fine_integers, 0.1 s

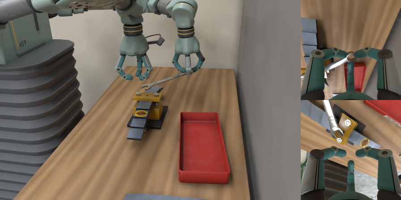R 445 44 1012, 1 0 -100, 1 -100 0, 27, tips 0 -21 133, 18 11 132, -18 11 132. L 603 216 969, 7 6 -100, 80 59 9, 23, tips 0 20 130, 16 -10 131, -17 -10 131. Base. Camera 698 -824 1368, -21 87 -44, 98 21 -4
44488,4393,101192,-31412,-99,-94,2665,0,-2115,13289,1840,1094,13247,-1841,1094,13247,60261,21608,96899,13977,27649,1323,2296,0,2006,13048,1567,-1003,13053,-1692,-1021,13051,0,0,0

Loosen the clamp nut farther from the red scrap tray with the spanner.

44497,4372,101190,-31414,-96,-96,2690,0,-2111,13297,1865,1105,13261,-1866,1105,13261,60205,21550,96739,14106,27612,1218,817,0,947,12486,-41,88,11556,-3,-118,11751,2,0,2
